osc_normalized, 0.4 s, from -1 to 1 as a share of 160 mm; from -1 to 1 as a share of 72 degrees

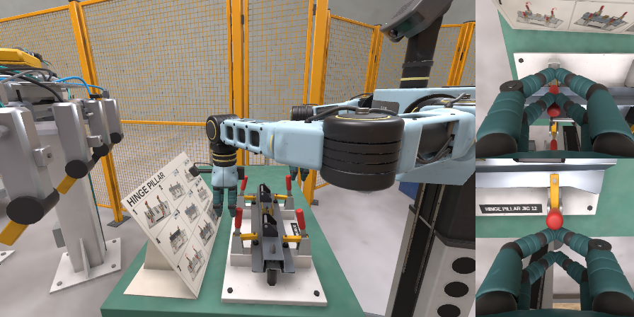R 339 -46 186, 0 0 -100, 18 -98 0, 0, tips 18 -3 128, 19 5 130, -19 5 130, -19 -4 130. L 530 231 184, 1 0 -100, 18 -98 0, 0, tips 19 7 131, 19 -6 131, -19 -7 131, -19 7 130. Base. Camera 372 727 487, 23 -93 -29, -97 -24 -2

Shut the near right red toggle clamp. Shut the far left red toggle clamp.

[0.030, 0.004, -0.009, 0.000, 0.000, 0.000, 1.00, 0.000, 0.000, 0.000, 0.000, 0.000, 0.000, 0.000, 0.000, 0.000, 0.000, 0.000, 0.000, -0.028, -0.007, 0.005, 0.000, 0.000, 0.000, 1.00, 0.000, 0.006, -0.004, 0.000, 0.000, 0.000, 0.000, 0.000, 0.000, 0.000, 0.000, 0.000, 0.000, 0.000, 0.000]
